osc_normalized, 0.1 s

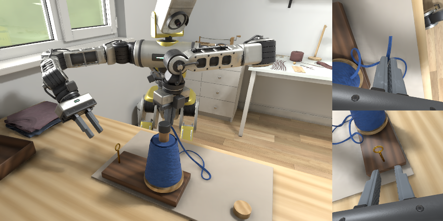R 519 -151 131, 29 68 -67, 92 -40 0, 25. L 429 71 139, -7 -8 -99, -74 67 0, 3. Base. Camera 1030 158 495, -88 -14 -46, -17 99 2

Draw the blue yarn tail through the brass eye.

[-0.007, 0.021, -0.028, 0.061, -0.031, -0.013, 0.55, 0.112, -0.067, 0.006, -0.005, 0.002, 0.107, 1.00, 0.000, 0.000, 0.000]
